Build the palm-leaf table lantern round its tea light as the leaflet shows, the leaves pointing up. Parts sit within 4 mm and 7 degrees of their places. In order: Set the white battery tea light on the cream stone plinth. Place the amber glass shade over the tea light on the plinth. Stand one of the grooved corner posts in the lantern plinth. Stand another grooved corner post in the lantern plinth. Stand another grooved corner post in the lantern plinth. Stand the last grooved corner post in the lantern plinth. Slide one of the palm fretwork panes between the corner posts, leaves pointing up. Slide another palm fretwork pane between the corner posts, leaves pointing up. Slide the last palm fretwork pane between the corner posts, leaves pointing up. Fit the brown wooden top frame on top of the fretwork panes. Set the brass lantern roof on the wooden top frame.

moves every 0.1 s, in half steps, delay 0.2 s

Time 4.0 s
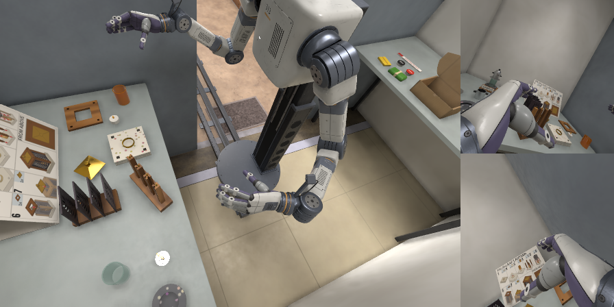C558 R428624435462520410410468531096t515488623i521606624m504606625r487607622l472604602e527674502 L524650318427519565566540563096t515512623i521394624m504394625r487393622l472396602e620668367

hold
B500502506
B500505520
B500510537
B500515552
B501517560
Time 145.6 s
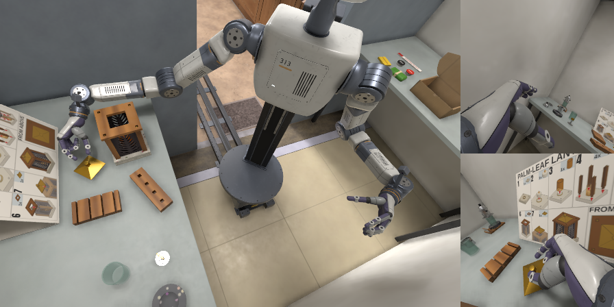C558 R388697357548557434419500441018t515524624i515570625m506543574r490540566l479539560e460669430 L628670304402519494502540592096t515512623i521394624m504394625r487393622l472396602e661688407

R506518492 L500500500
R504514493t500505500i500495500
Rt500504500i500495500
R500502500t500504500i500495500
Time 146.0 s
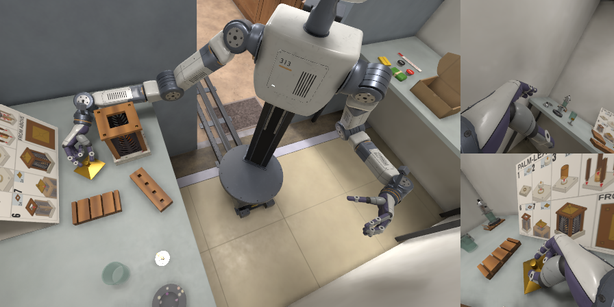C558 R390703354549557434419500441013t515527624i515566625m506543574r490540566l479539560e462670428 L628670304402519494502540592096t515512623i521394624m504394625r487393622l472396602e661688407

Rt500504500i500495500
Rt500504500i501494500
Rt501504499i501495499
Rt501512496i502488495m500500497r500500498l500500498
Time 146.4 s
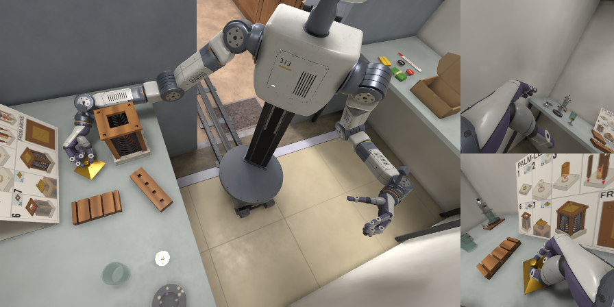C558 R390704354549557434419500441006t515531625i515562626m506543574r490540566l479539560e462670427 L628670304402519494502539592096t515512623i521394624m504394625r487393622l472396602e661688407

Rt502520493i503481492r500500497l501500497
Rt502521492i503480491m500500497
Rt502521492i504480492m500500497r500500497l501501497
R500490500m500500497r500500497
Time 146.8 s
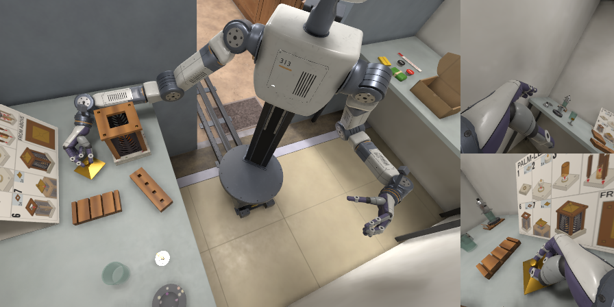C558 R390704354549557434419500441004t515532624i516560625m506543573r490540565l479539559e462670427 L628670304402519494502539592096t515512623i521394624m504394625r487393622l472396602e661688407

R500478500m500500497l500500498
R500458500m500500497r500500497l500500498
R500440500
R500418500t505520493i500479491m500500497r500501497l500501498
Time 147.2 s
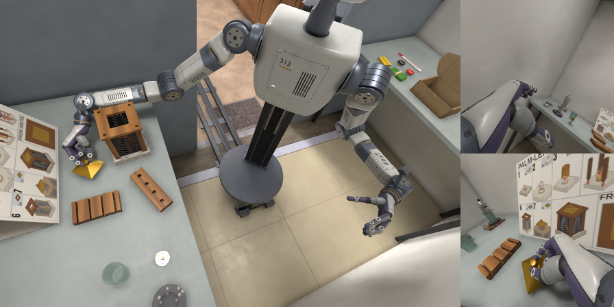C558 R390702354549557434419500441003t514534624i519560625m506544569r490540561l479540555e462670428 L628670304402519494502539592096t515512623i521394624m504394625r487393622l472396602e661688407

R500402500
R500392500t506520493m500500497r500501498l500501498
R501392501
R508392509500506500500
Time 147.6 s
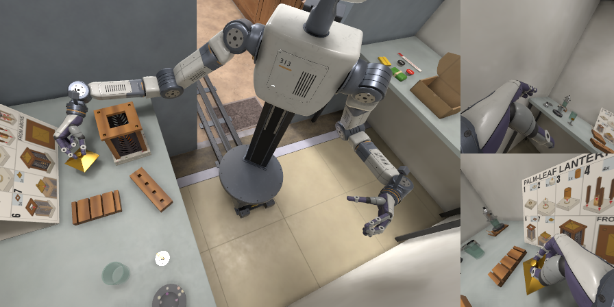C558 R390688354548557434419500441003t514533624i516560625m507544566r490540558l479540553e460669431 L628670304402519494502539592096t515512623i521394624m504394625r487393622l472396602e661688407

R518400519500512500500i504480492m500501499r499501499l500501499
R536418531500520500500
R551434543499528499500
R560458550499534499500r500502499
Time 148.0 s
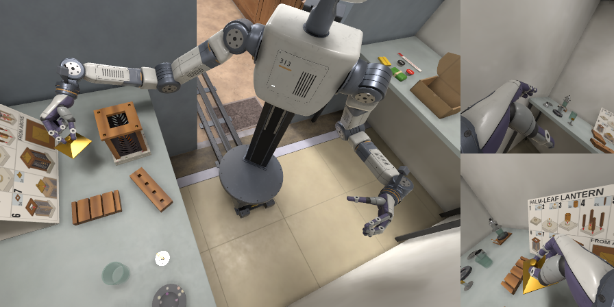C558 R391663355545558432417500445004t516533624i516559625m507544563r490541557l478541551e458666436 L628670304402519494502539592096t515512623i521394624m504394625r487393622l472396602e661688407

R562474551499538499500
R563488553499538499500
R563496553500536500500
R565502554500536500500
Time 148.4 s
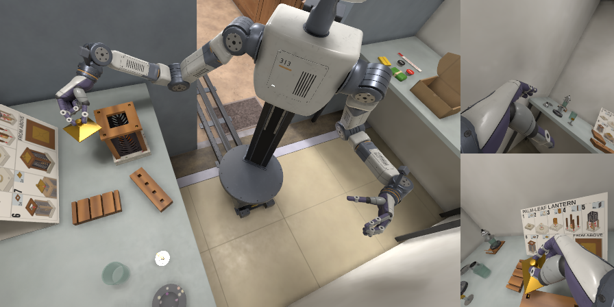C558 R401653364530558424407500463004t516533624i518560625m507545563r490543556l478542551e468675447 L628670304402519494502540592096t515512623i521394624m504394625r487393622l472396602e661688407

R563504553500536500500
R556508546499532499500
R544510536500526497500
R527516521501518499500
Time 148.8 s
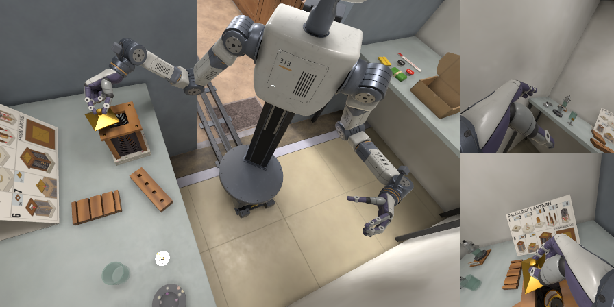C558 R414652375508557418400500491004t516533624i518560625m507545563r490543556l478542551e484685453 L628670304402519494502540592096t515512623i521394624m504394625r487393622l472396602e661688407

R513518510
R506516503500502500500
R500510500
hold
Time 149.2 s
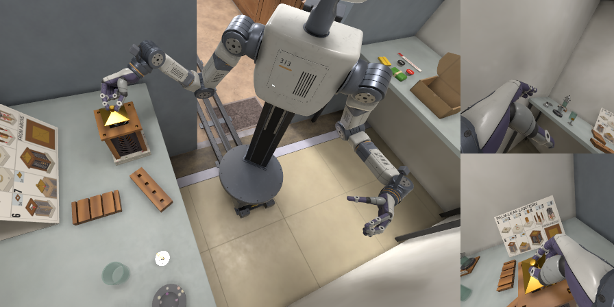C558 R422655382494557418400500508004t516533624i518560625m507545563r490543556l478542551e494689454 L628670304402519494502539592096t515512623i521394624m504394625r487393622l472396602e661688407

hold
R500500500t505521492
hold
hold
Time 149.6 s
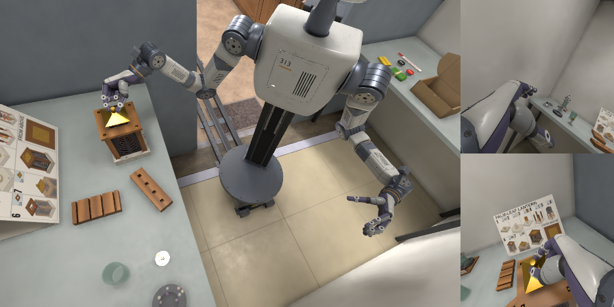C558 R422656382493557418400500508004t516533624i518560625m507545563r490543556l478542551e496690454 L628670304402519494502539592096t515512623i521394624m504394625r487393622l472396602e661688407

R500502500501502496500
R500506500503506492500
R500506500506506492500
R501506499504506493500
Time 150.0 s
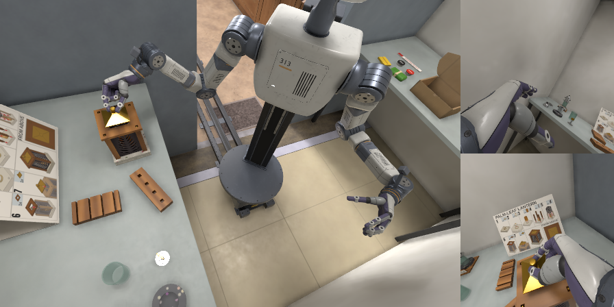C558 R422657382494558419400502509004t518533624i518560625m507545563r490543556l478542551e495690453 L628670304402519494502540592096t515512623i521394624m504394625r487393622l472396602e661688407

R500510500
R500514500
R501514501
R501510501
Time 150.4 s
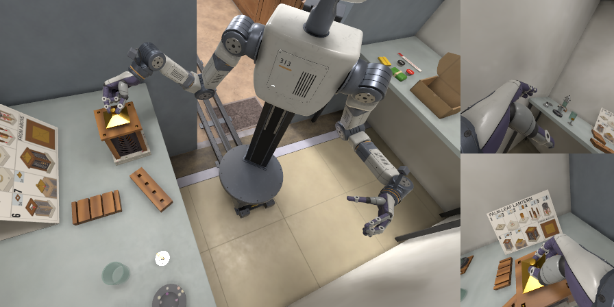C558 R422658381493560420401506513004t518533624i518560625m507545563r490543556l478542551e494690452 L628670304402519494502539592096t515512623i521394624m504394625r487393622l472396602e661688407

R500508500
hold
hold
hold
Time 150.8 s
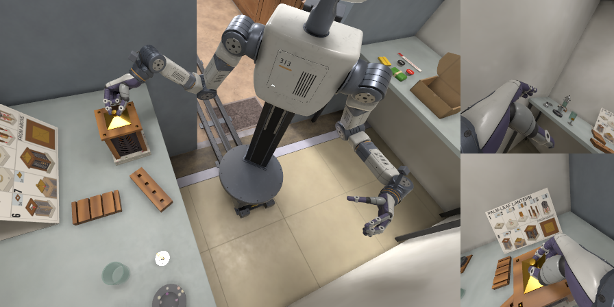C558 R422661382493560420401506513004t517533624i519560625m507545563r490543556l478542551e496690453 L628670304402519494502540592096t515512623i521394624m504394625r487393622l472396602e661688407

Rt502511497i500489496
R500500500t499500500i500499500
Rt500498500i500502500
Rt500496500i500504500
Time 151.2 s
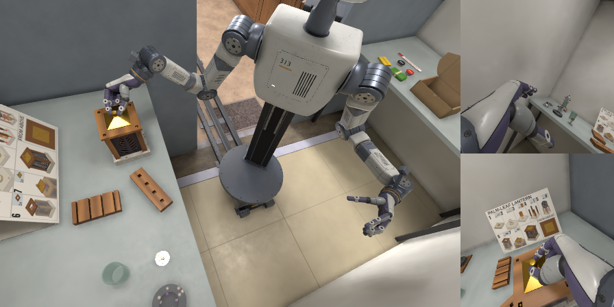C558 R422661382493560420401506513004t517533624i519560625m507545563r490543556l478542551e497690453 L628670304402519494502540592096t515512623i521394624m504394625r487393622l472396602e661688407

Rt500493500i499508500m500499503r500499502l500499501
Ri498508500m500499506r500496504l501497503
Rt499496500i498505500r500499505l500499504
R500496503t499499500i498501500m500500506r500499503l500499503
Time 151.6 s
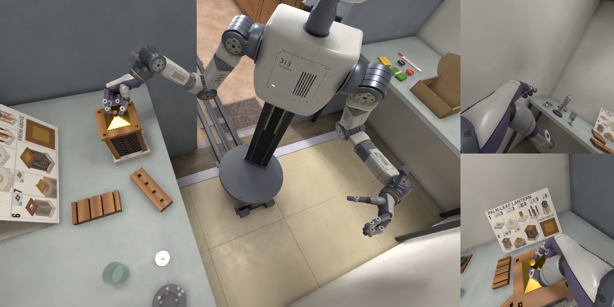C558 R422661382493560420401506513011t517528624i518564626m507544563r490543556l478542551e497690453 L628670304402519494502539592096t515512623i521394624m504394625r487393622l472396602e661688407

R500486511m500500506r500501505l501499506
R501474524t499500500
R502456542i499500500
R504440558t499495500i499505500r500500502
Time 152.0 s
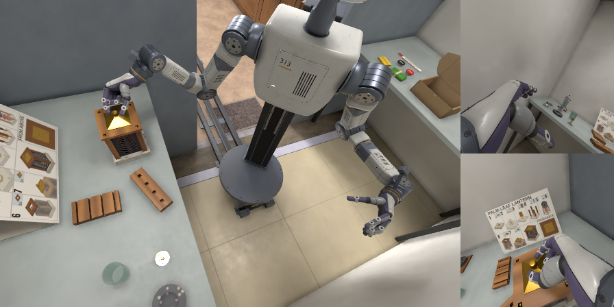C558 R422660383493560420401506513017t516524624i516569626m507543571r490541561l478539556e496690453 L628670304402519494502539592096t515512623i521394624m504394625r487393622l472396602e661688407

R505430565t500483500i500517500
R505428568t500481500i500519500r500499501
R504434561t500485500r500499501
R504446550
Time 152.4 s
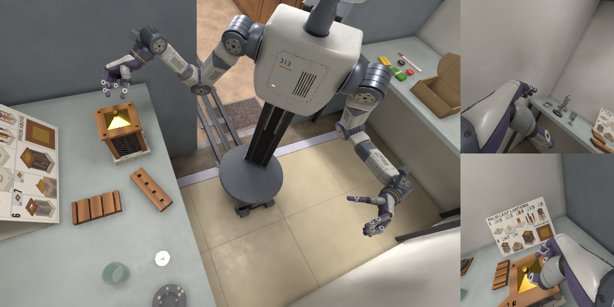C558 R423648394493560420401506513025t515519625i515575626m507543574r490541565l479539559e490686457 L628670304402519494502540592096t515512623i521394624m504394625r487393622l472396602e661688407

R502462537
R501474524
R500484514e487486513
R500490508e493488518
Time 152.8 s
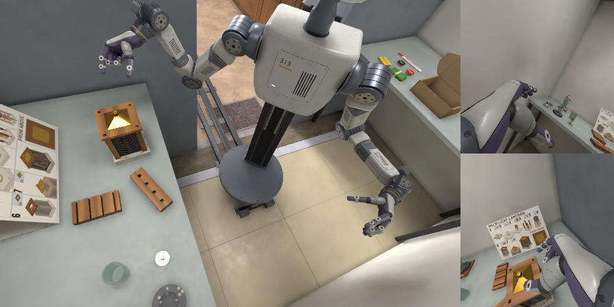C558 R424636405493560420401506513047t515504625i515589626m507543574r490540566l479539559e482681461 L628670304402519494502540592096t515512623i521394624m504394625r487393622l472396602e661688407

Re498492513
hold
hold
hold
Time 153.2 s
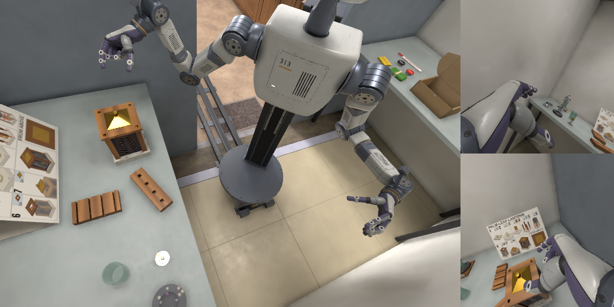C558 R424633407493560420401506513047t515504625i515589626m507543574r490540566l479539559e480679463 L628670304402519494502540592096t515512623i521394624m504394625r487393622l472396602e661689407

hold
hold
hold
hold
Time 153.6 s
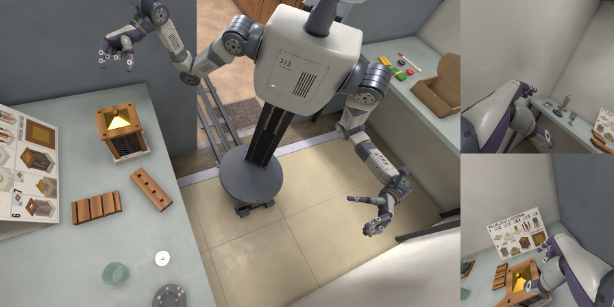C558 R424633407493560420401506513047t515504625i515589626m507543574r490540566l479539559e480679463 L628670304402519494502539592096t515512623i521394624m504394625r487393622l472396602e661689407

hold
hold
hold
hold
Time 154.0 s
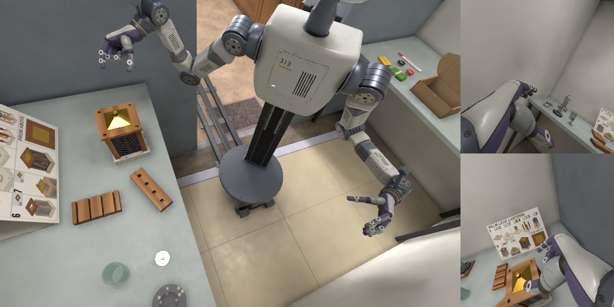C558 R424633407493560420401506513047t515504625i515589626m507543574r490540566l479539559e480679463 L628670304402519494502539592096t515512623i521394624m504394625r487393622l472396602e661689407

done
